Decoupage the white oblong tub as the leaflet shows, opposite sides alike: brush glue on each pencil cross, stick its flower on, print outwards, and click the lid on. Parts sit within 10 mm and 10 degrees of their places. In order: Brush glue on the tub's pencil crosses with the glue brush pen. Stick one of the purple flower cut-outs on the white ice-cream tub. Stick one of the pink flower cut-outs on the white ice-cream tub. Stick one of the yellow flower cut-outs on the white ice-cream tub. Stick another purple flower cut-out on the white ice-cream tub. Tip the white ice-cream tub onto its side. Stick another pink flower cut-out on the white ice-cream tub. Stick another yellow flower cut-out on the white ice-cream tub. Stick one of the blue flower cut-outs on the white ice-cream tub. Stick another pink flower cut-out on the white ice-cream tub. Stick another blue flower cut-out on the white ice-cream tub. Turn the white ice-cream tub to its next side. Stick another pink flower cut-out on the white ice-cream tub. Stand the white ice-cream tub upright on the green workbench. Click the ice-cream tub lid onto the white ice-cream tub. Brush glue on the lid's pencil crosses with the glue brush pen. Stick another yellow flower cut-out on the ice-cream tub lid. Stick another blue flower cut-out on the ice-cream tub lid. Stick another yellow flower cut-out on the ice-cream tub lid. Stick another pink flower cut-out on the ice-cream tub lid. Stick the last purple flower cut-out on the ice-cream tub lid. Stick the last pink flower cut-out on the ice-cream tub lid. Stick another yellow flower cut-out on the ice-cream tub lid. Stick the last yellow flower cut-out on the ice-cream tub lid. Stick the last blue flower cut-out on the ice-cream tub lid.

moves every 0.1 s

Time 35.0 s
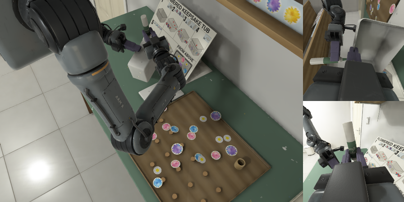C554 R497659460464494593592482535022e488647328 L489677450588506453508596526002e373624506

R500500499499500500500 L500498499
hold
R499497497
R497495490
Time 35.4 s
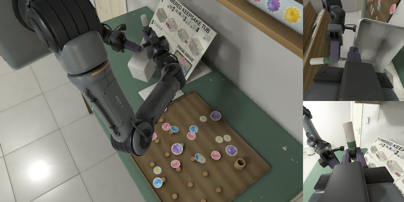C554 R496658459464495593592482535022e488647327 L489676450588505452509596527002e373624506

R492503474e488496477
R488512462
R491513473
R498509492
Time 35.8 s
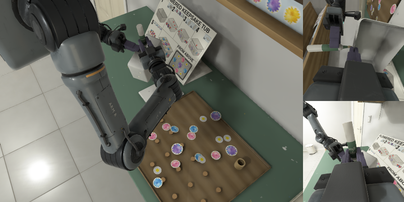C554 R493661447464496593592482535022e484645317 L489676450588505452510596527002e373624506

hold
R499501502
R499501500
hold
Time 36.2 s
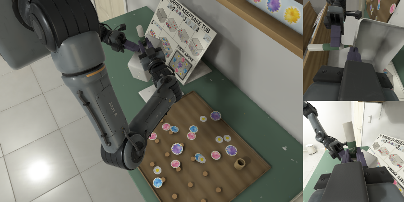C554 R493662447464495593592482535022e484645317 L489677450588505453509596527002e373624506

R500497497
R497495491
R492503474
R489512462
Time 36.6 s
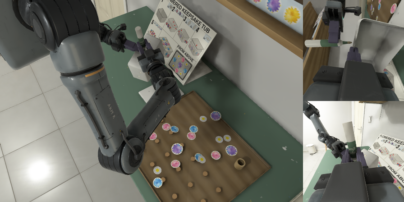C554 R491662442464496593592482535022e482643312 L489676450588504452510596527002e373624506

R492513473
R497508493
R500503502
R500501501
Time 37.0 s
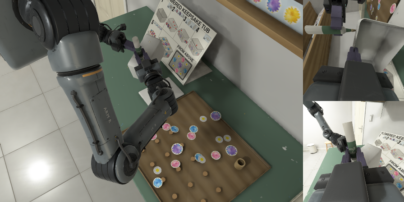C554 R489666435464495593592482535022e480641307 L489677450588505453509596527002e373624506

hold
R501500500
R500495500
R501489497500501498500
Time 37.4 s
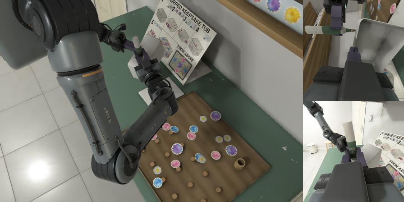C554 R489666435464495593592482535022e480641306 L489677450588505453509596527002e373624506

R507484491497505488500
R516484485495509477500
R530495473493511469500
R542508463492512466500e495470464
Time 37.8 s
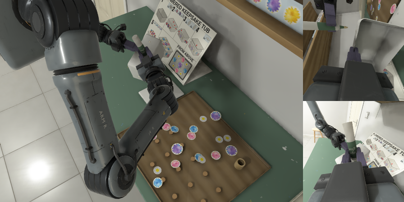C554 R496661427476512596586456527022e479632295 L489676450588505452509596527002e373624506

R547512458493513465500e489471467
R547513457493513465500e485472470
R548513456492514465500e481476476
R549512456492514464500e476482482
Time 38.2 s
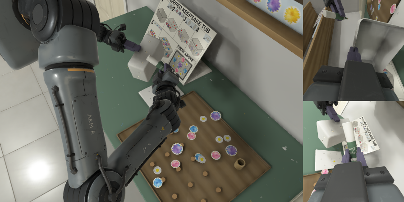C554 R517666408507529595555419521022e474620282 L489676450588505452509596527002e373624506

R548512456492514463500
R548513456492514463500
R548513457492514463500
R547513457491514464500
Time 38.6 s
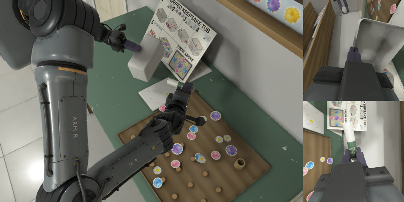C554 R536670391538528588514404524022e463617279 L489676450588505452509596527002e373624506

R545515456485512468500
R545517456478510472500
R547519455475510473500
R546520455474510472500
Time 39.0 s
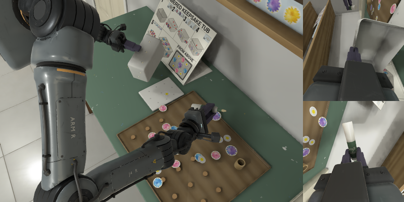C554 R559678369566525571471421555022e463619280 L489676450588505452509596527002e373624506

R544521456473510472500
R544521457473511472500
R545521457472511472500
R541521460473510473500
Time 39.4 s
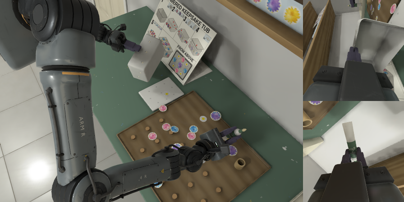C554 R579687349585517549457468585022e468627287 L489676450588505453509596527002e373624506

R533522468479508478500
R522524478485506485500
R511522489492504493500
R503518497498502498500
